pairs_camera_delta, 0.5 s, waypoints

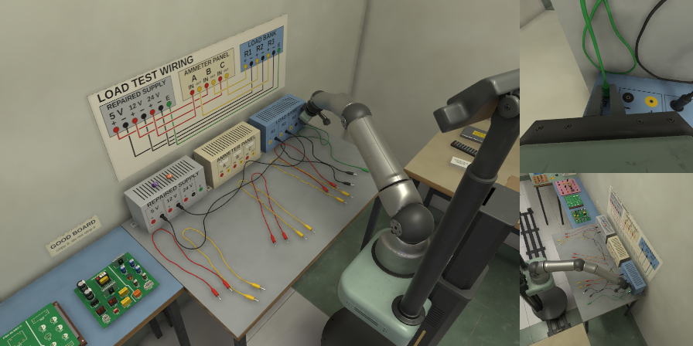R 209 -247 1768, -19 28 94, -65 68 -33, 10. Base. Camera 1868, -1 -74 -67

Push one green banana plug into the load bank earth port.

position x=+0 y=-1 z=-1 rotation rx=+0.0 ry=+0.0 rz=+0.1 grip=+16 | base forward=+0 left=+0 turn_left=+0.0
